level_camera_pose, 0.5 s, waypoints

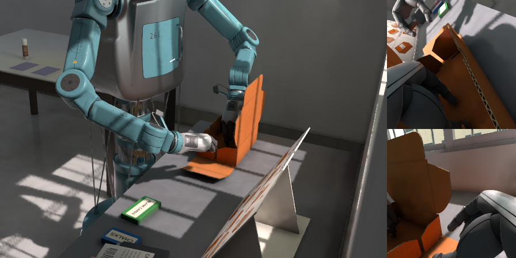R 65 674 1311, 24 63 74, 97 -17 -17, 26, tips 15 18 124, 15 75 126, 7 43 74. L 159 745 1518, 6 100 -5, 25 3 97, 18, tips 15 -24 124, 15 -69 125, 6 -44 74. Base. Camera 763, 2 42 91, 100 -5 0
R516668578524563574597483483026t500500500i500500500m500500500 L540686629506600495525503597018t500500500i500500500m500500500 B500500500

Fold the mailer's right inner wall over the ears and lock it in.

R515668575523576561594466508026t500499500 L540686629506600495525503597020t499502500i500500501m500500499
